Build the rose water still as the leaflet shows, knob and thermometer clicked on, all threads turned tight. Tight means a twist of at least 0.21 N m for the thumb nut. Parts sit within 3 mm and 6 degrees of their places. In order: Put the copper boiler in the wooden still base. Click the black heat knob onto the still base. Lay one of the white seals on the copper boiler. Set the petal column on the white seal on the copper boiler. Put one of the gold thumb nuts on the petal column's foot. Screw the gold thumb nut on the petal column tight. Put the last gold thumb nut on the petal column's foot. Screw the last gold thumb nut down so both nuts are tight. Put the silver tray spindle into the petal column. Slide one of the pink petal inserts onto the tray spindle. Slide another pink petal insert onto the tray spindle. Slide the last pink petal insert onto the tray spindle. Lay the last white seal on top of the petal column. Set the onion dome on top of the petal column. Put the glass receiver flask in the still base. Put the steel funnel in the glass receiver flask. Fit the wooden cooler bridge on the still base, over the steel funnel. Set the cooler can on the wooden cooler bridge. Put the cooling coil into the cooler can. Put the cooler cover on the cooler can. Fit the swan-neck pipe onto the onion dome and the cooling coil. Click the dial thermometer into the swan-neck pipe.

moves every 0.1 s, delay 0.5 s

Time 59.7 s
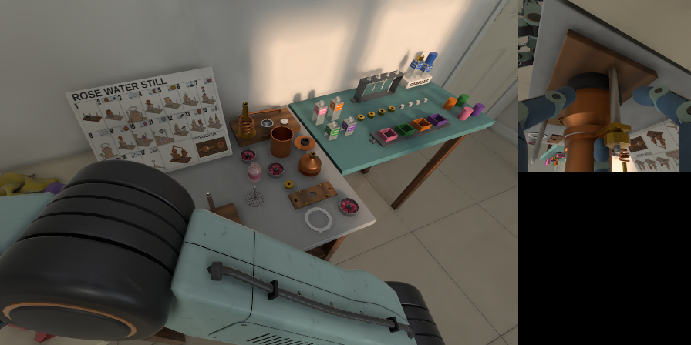C552 R413631285532587539460475588068t500459646i536520646m460518647e474545264

R494500500m502505501
R494501501m501507501
R493501503m500508501
R494501504m499509502
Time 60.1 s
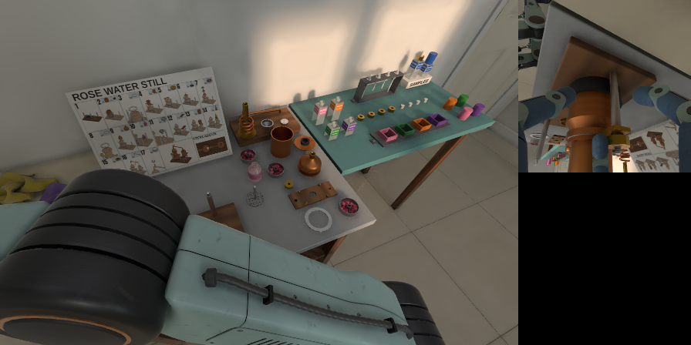C552 R411631284532587539461475588062t500459646i536520646m468513645e473547263

R495500505m498511502
R496501506m497511502
R497501507m495512502
R498501508m494512502
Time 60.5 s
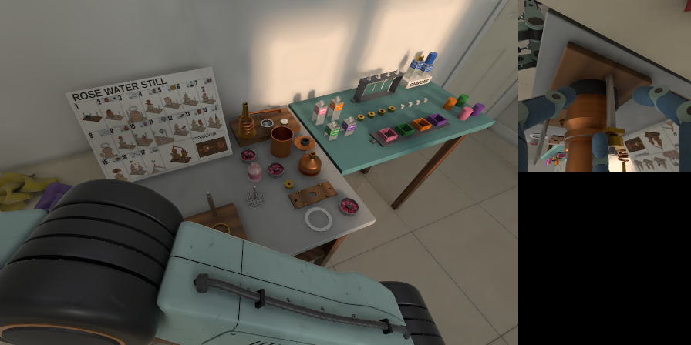C552 R409631283532586539461475588061t500459646i536520646m469513645e471548263

R499501509m492512502
R500501510m490513502
R502501510m488513502
R504501510m486512502
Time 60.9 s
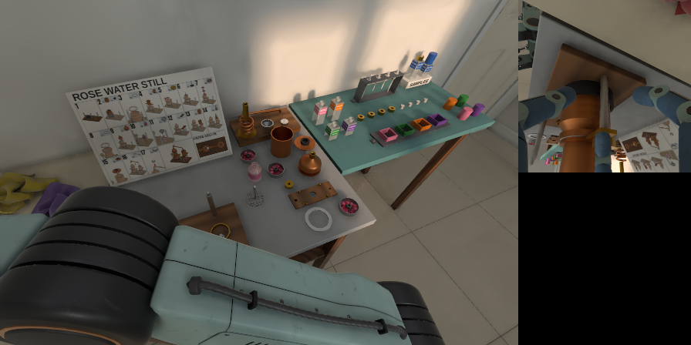C552 R407631285532586539461475588061t500459646i536520646m471516645e470551263

R504500507m490507500
R503500505m494499500
R504500503m502492499
R505501503m504489499
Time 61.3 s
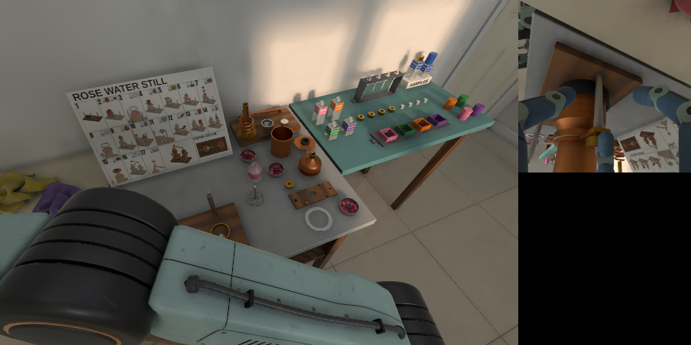C552 R406631286532586539460475588061t500459646i536520646m473519645e470551264

R505500502m506493499
R506500501m505493500
R507500500m504492500
R506500498m503492500
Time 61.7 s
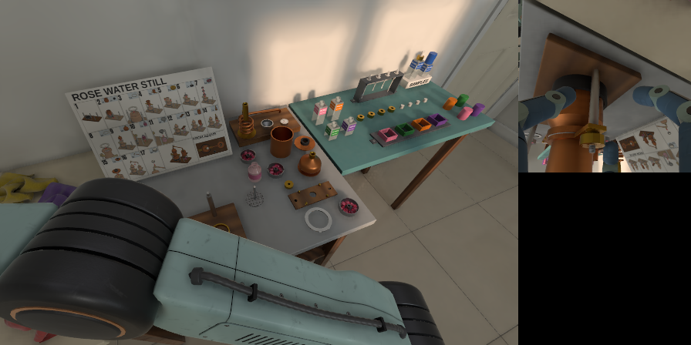C552 R407631289532586539460475588073t500459646i536520646m460532647e470550265

R505500497m503492500
R505501496m502491499
R506500495
R505500494m502489499
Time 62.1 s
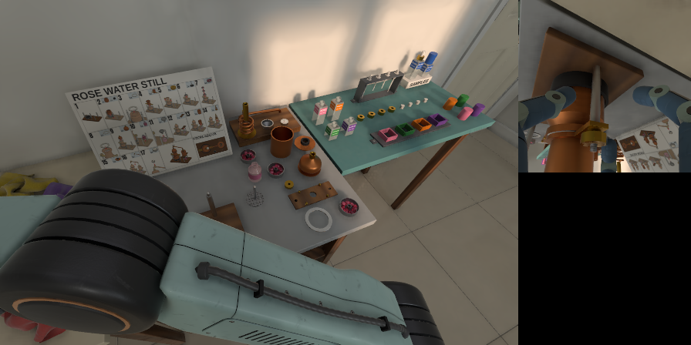C552 R409631290532586539460475588068t500459646i536520646m465527646e472548266

R504500492m502488499
R503500491m502486499
R502500490
R501499490m503481498
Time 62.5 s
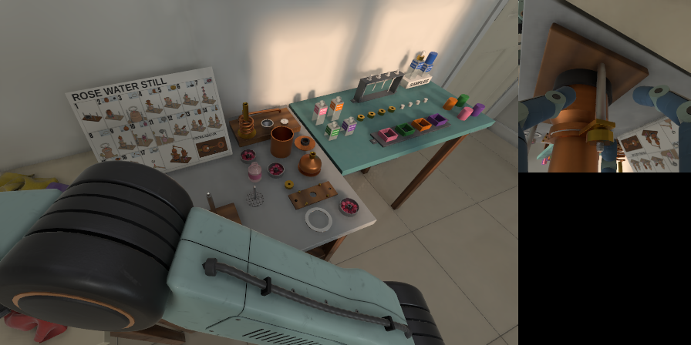C552 R412632290532587539460475588068t500459646i536520646m466527647e474546266

R500499500500500500500m504479497
Rm506476497
Rm507478496
Rm508485496
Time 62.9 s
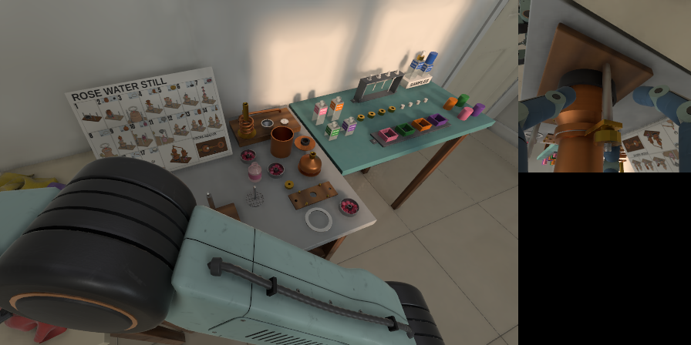C552 R413632289531587539459475588070t500459646i536520646m465531647e475545265

Rm508487496
Rm506494498
R501500498t500504500i496498500m510505501
R505500493m508511503
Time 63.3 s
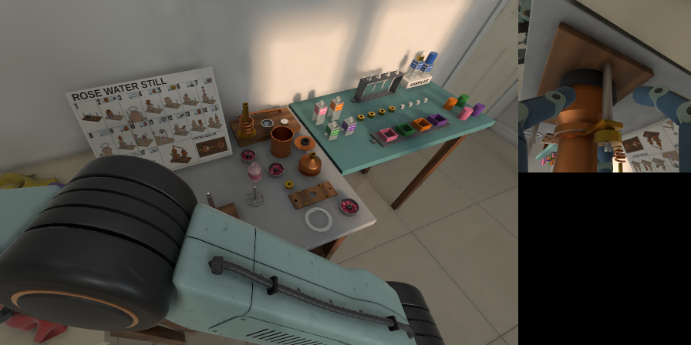C552 R413632289531587538459476588068t500459646i536520646m461519647e475545266

R507496489t500504500i496498500m506511502
R501484490t500504500i496498500m504507501
R495470494t500504500i496498500m502503500
R493460497499499500500t500504500i494497499m507498499
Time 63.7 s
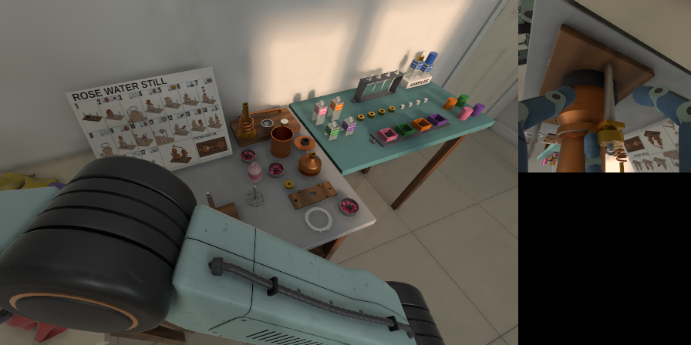C552 R413631289531587539459475588062t500459646i536520646m465504644e475544266

R495453499498498500500t500511497i486492495m515492495
R504450504497497500500t500501500i500500501m499501500
R515454511496496500500i503502502
R528463519495495500500
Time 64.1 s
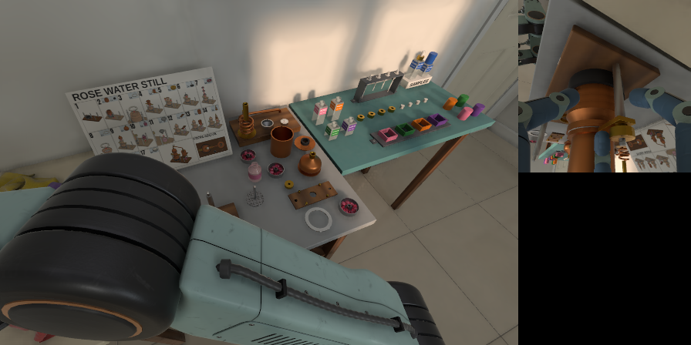C552 R415628285531587539459475588054t500463646i531518646m471515646e477542264

R536475525495494500500t500498501i503502500
R541489529495494500500m499501501
R545499530495494500500
R544506529495494500500
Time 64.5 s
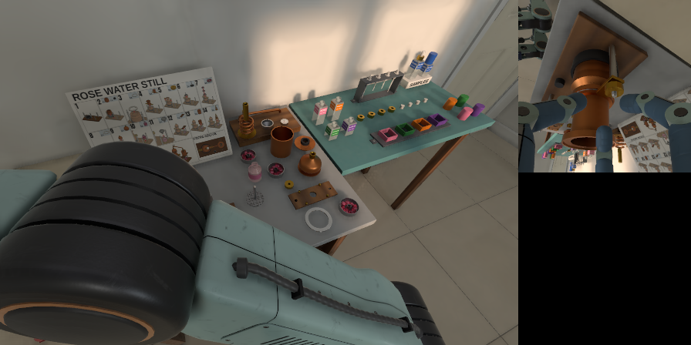C552 R413609285530588537457477587035t500472645i522513644m480511644e481538264

R544509530494493500500
R544511530494493501500
R544511530495493501500
R544510530495492501500
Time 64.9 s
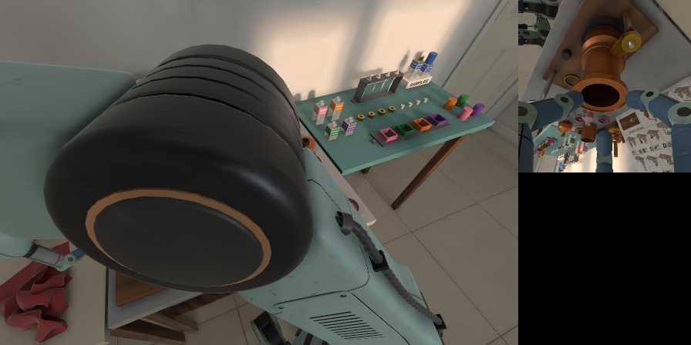C552 R430598296526591532449485584050t500467647i528516646m471516646e502522271

R544510530494492501500
R544510530494493501500
R544510530495492501500
R544510530495492501500
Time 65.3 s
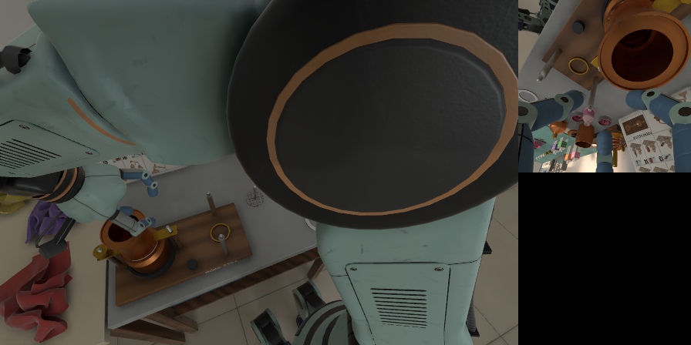C552 R447602308522594527441490580050t500467647i528517646m472516647e515516274

R544511530495492501500
R543511530495492501500
R544511530496492502500
R544510530496492502500
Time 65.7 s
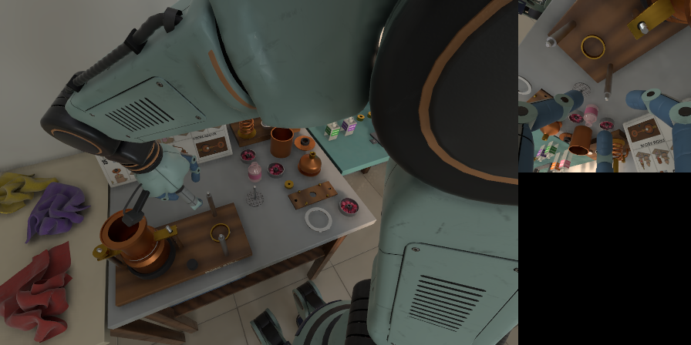C552 R466606320517596521433496574050t500467647i528517646m472516647e529512273

R543510530496492501500
R544512531496492501500
R543515530496492502500
R541521528496493502500
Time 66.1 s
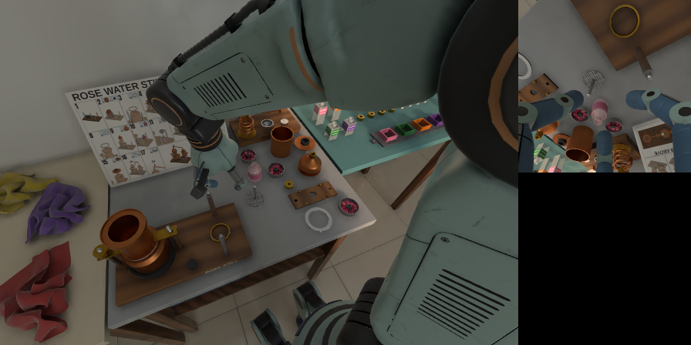C552 R486611333512598515424500565050t500467647i528517646m472516647e536511271

R538528526497493501500
R531536522497493501500
R525542518497493502500
R517544513498494502500
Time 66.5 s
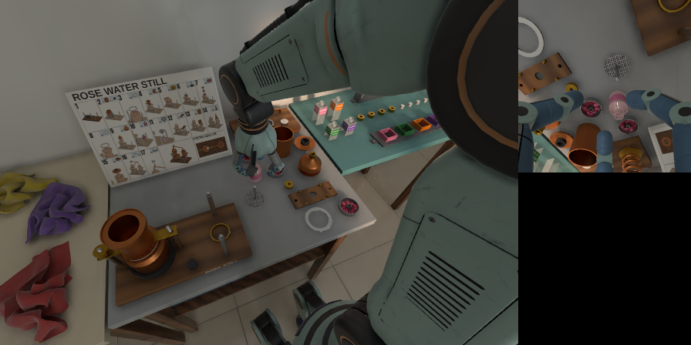C552 R505616346507599509417501556050t500467647i528517646m472516647e537511273

R510542507498495501500
R505532503
R502521501499498500500
R500509500
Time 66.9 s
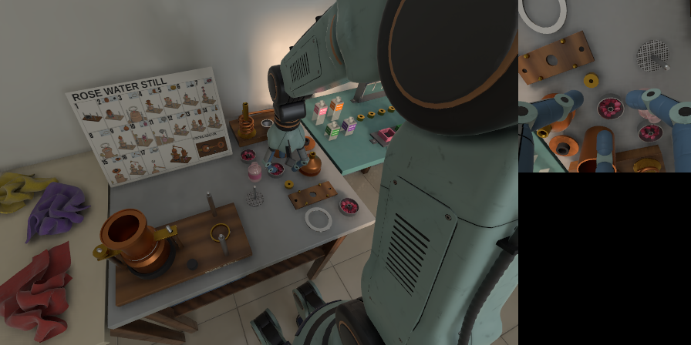C552 R522630357502600503411501546050t500467647i528517646m472516647e535516289

hold
hold
R501509498t500503500i499499500m502499500
R502518497t500505500i496498500m505497500
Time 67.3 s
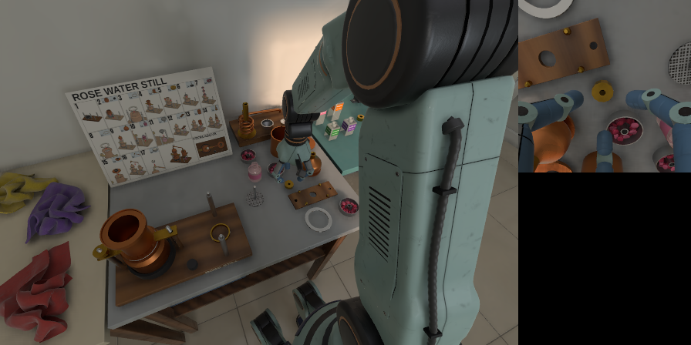C552 R527646360501600500409501540050t500467647i528517646m472516647e534521300

R502521497t500505500
R501517499t500505500i496498500m505497500
R500510500t500505500i496498500m505497500
Rt500505500i497498500m505497500
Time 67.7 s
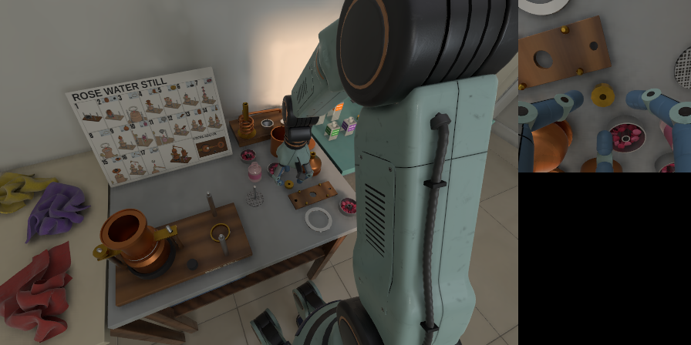C552 R526647360501600500408501540050t500467647i528517646m472516647e534522300

Rt500505500i497498500m505497500
Rt500505500i497498500m505497500
Rt500505500i496498500m505497500
Rt500501500m501499500
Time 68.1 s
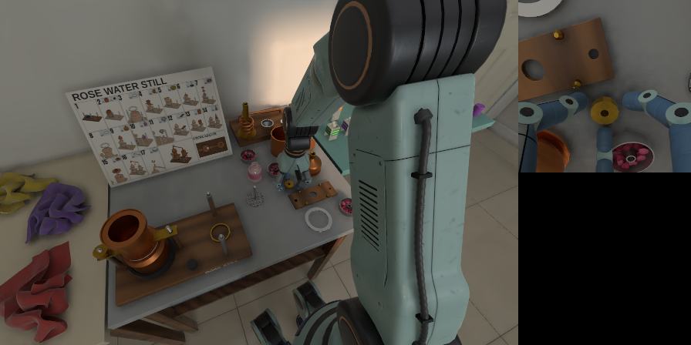C552 R527656359501600499408501540039t500473647i524514646m477513647e533525305

Ri496498500
Rt500505498i496497498m507496497
Rt500514494i487492493m517490491
Rt500518492i483490490m522487487
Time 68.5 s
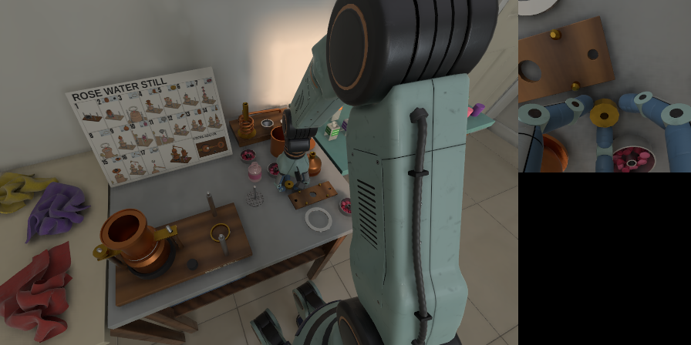C552 R527656359501600500408501540028t500479647i521512646m482511647e533525305

R500499500m520487488
R500494500
R500487500500499500500m518487489
R498476499500497500500
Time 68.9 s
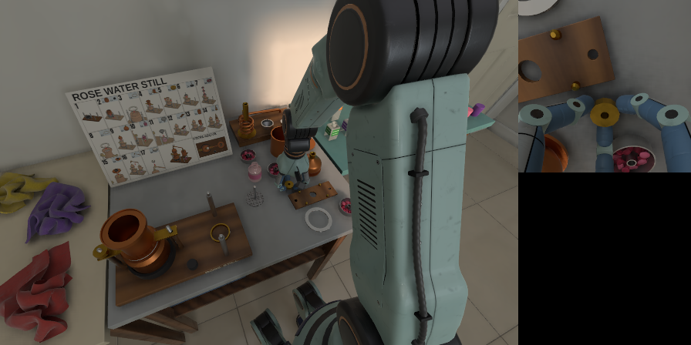C552 R527656359501600500408501540026t500479647i519511647m482510647e533525305

R496465497500495500500
R490457493500493500500
R484454488500491500500t500518491i481489490m521485487
R476457483500490500500t500520489i479487487m523484484
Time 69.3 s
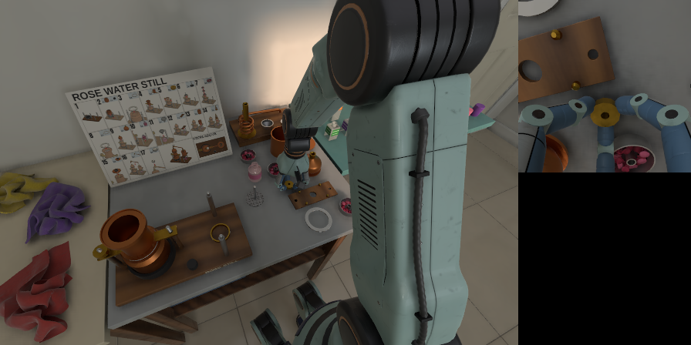C552 R527655359501600500408501540023t500481647i518511646m485510647e533524304

R470464478499490500500t500522488i477486485m525482482
R463474474499489500500
R459482472499488501500
R457488470500488501500
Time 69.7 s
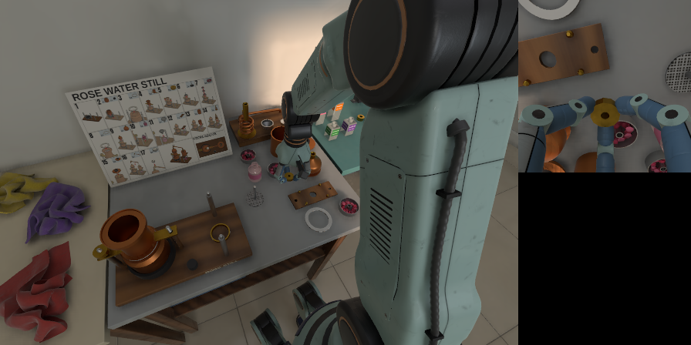C552 R525641358501600500406500533023t500481647i518511645m485510647e534519294

R456491470500488501500
R456493470499488500500
R456494469499488500500
R457494470499489501500
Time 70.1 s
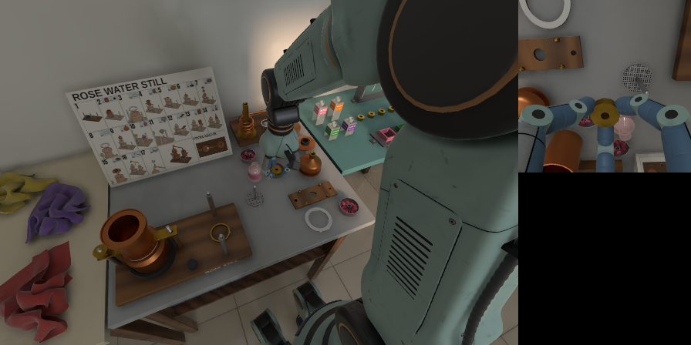C552 R510625347501600500401501516022t500481646i517511645m485510646e535512279

R456493470499489501500
R456494470499488501500
R456494470499489501500
R455494469499489501500
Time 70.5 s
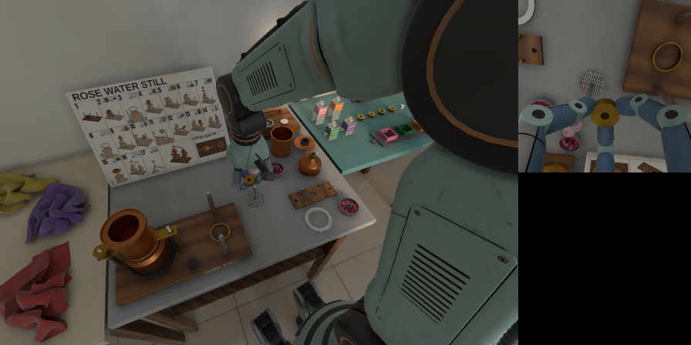C552 R491620335501600500400501498022t500481646i517511645m485510646e535511274

R457494470499490501500
R460498473500491501500i478485486m524481482
R465502477500493501500
R478509485499495500500
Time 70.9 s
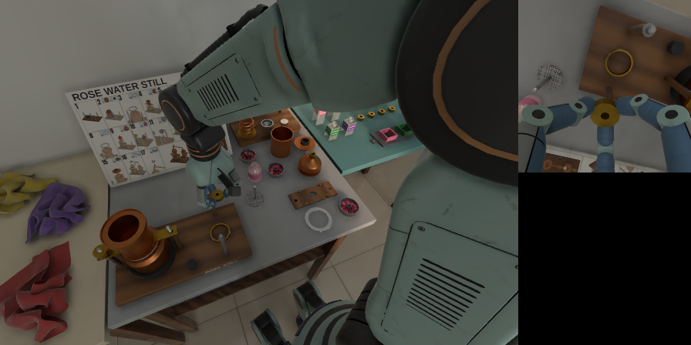C552 R475618323501600500402501483022t500481646i517511645m485510646e532512274

R489513492499497500500
R496510498t500520490i481487489m522483485
Rt500516493i486489493m517485489
Ri486489492
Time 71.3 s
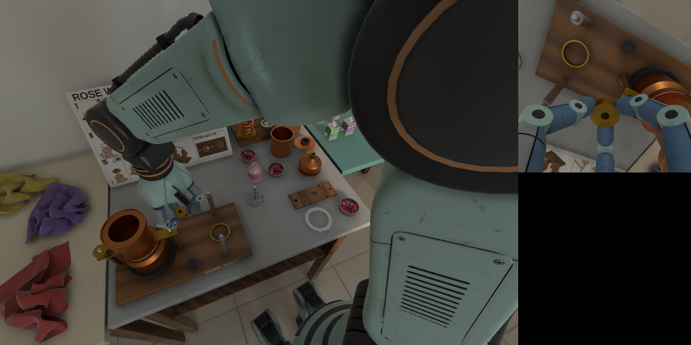C552 R454616310501600501406501467022t500481646i517511645m485510646e524514276

Rt500516492
hold
R500501501
R500502501501500500500
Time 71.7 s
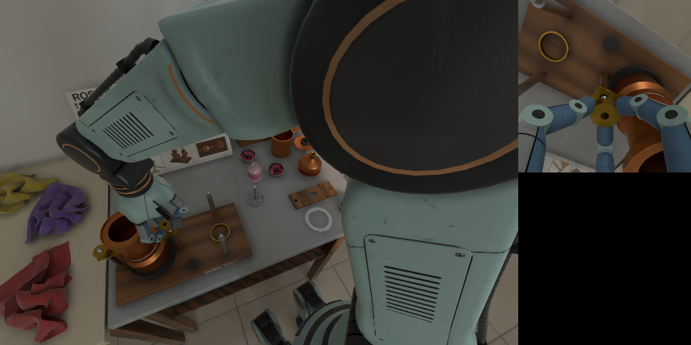C552 R450620306501600500407501463022t500481646i517511645m484510646e520515277

R500503501
R500503500
R500504500
R500506500t500518491i484489491m518485488
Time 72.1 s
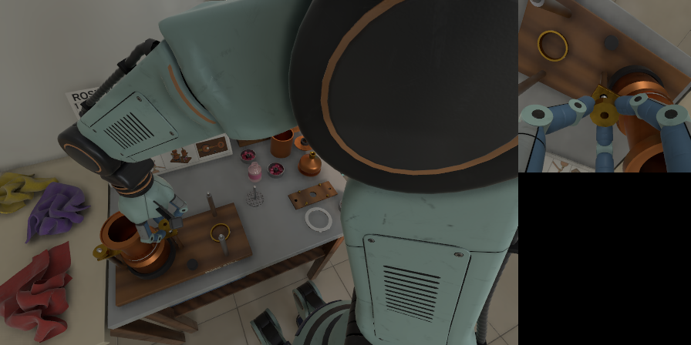C552 R450620307500600500407500464023t500481647i518510645m484509647e520515277

R500500500t500521489i481487488m522483485
Rt500522488i480486487m522482484
hold
hold
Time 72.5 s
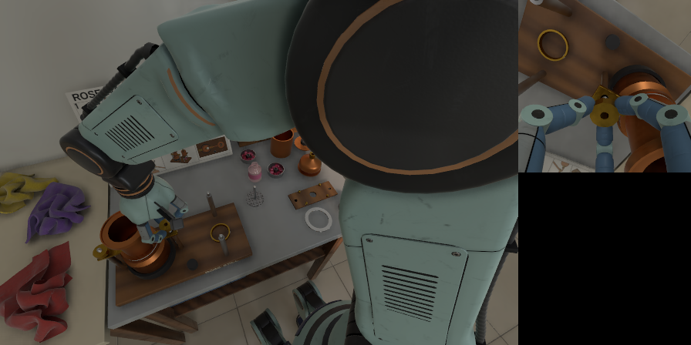C552 R450621307500600501407501464022t500481647i517510645m484509646e520515277

Ri480486488
hold
Rt500520490i482487490m520483487
R500498501t500517492i486489493m516485490
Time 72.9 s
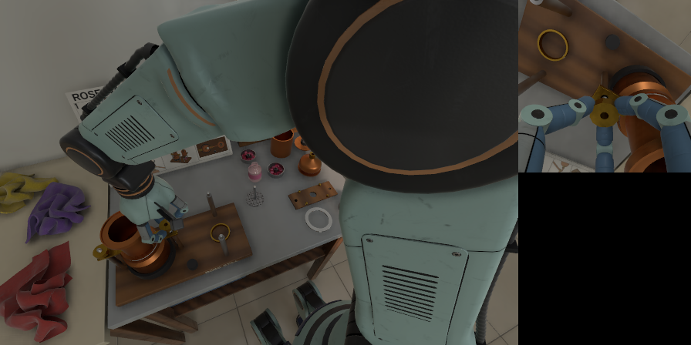C552 R450621307501600501407501464022t500481646i517510645m485509646e520515277

R500495501
R500495500i486489492
hold
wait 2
R499500500
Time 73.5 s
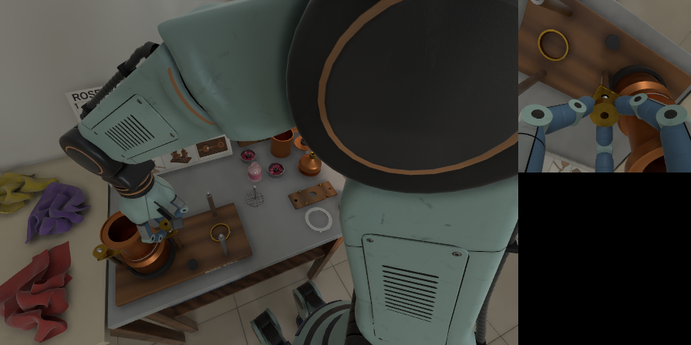C552 R450620307500600501407501464023t500481647i517510646m484509647e520515277

R499501500
R499503500
R500505501
R500505500
R500505500
R500505500
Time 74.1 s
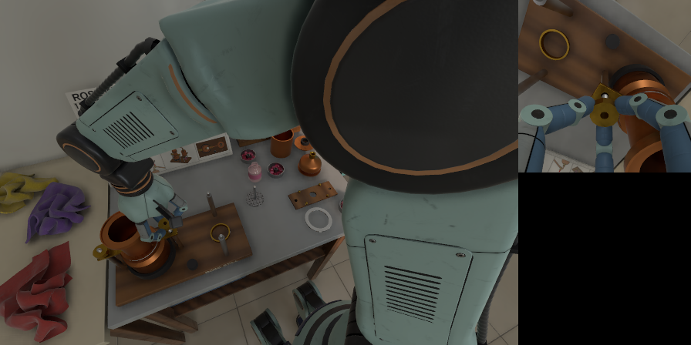C552 R450619307500600501407501464023t500480647i517510646m484509647e521515277

R500505500
R500505500
R500505500
R500505500
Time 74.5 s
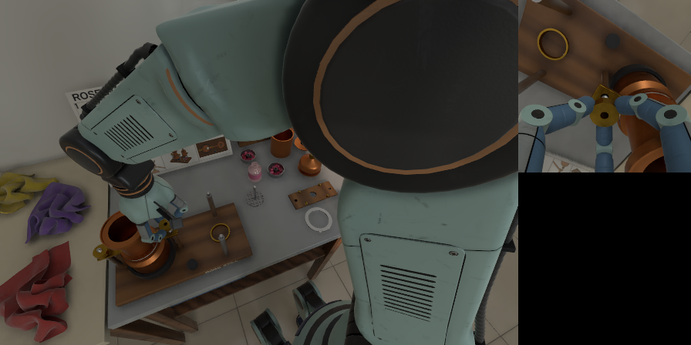C552 R450621307501600501407501464023t500480647i517510646m484509647e520516277

R500505500
R500503500
Rt499519491i486487491m518485488
Rt499521489i483486489m521483486
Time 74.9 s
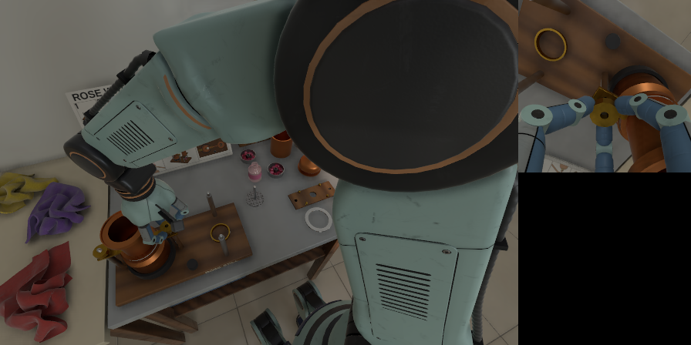C552 R449623307500600501407501463023t500480647i517510646m484509647e519516278

Rt499523488i481485487m523482484
R500501500t500521490i482486489m521485486
Rt500509496i492494496m509493495
Rt500499500i501500500m499500500
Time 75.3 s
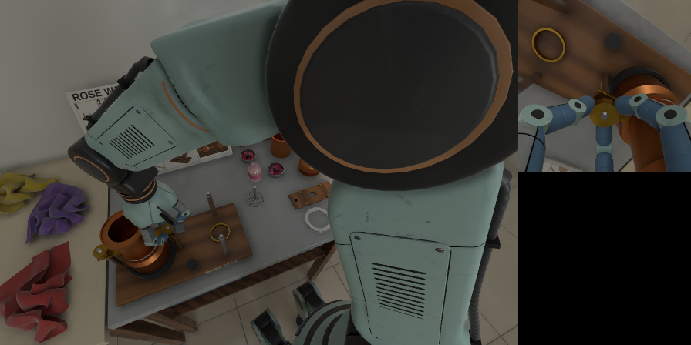C552 R449625307501600501407501464022t500481647i517510645m484509647e518516278

Rt500497500i503501500m497501500
Rt500495500i504502500m496502500
Rt500486499i513507500m486508499
Rt500480500i518510501m481511500
Rt500485500i513508501m485509500
Rm492505500
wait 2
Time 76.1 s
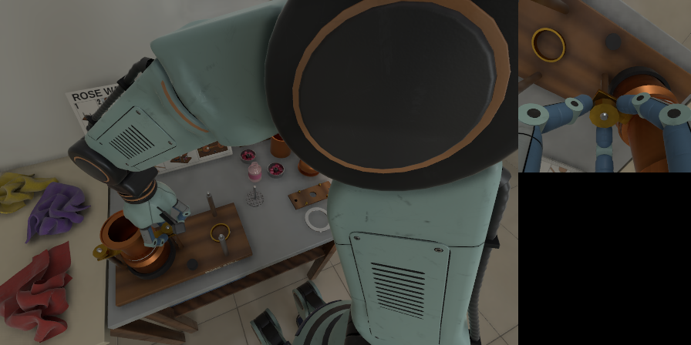C552 R449625307501600501407501464030t500476647i520512646m481511647e518516278

hold
R500499500
R500493500499500500500
R501485501499501501500
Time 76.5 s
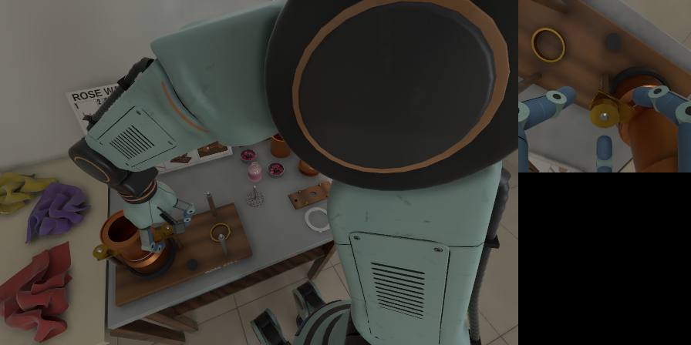C552 R449625307500600501407501464066t500459647i535520647m464520647e518516278

R502486504497504503500
R504494508494507504500
R505500512491510505500
R506503513489512506500
R506504512489512506500
R505504512489512506500
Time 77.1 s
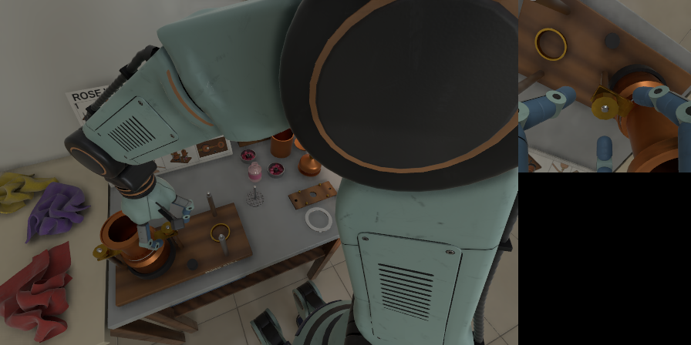C552 R450621308499600499406499465066t500459647i535520647m464520647e520516278

R503504512489512505500
R501505511488512505500
R500506510488512505500
R499506510488511504500
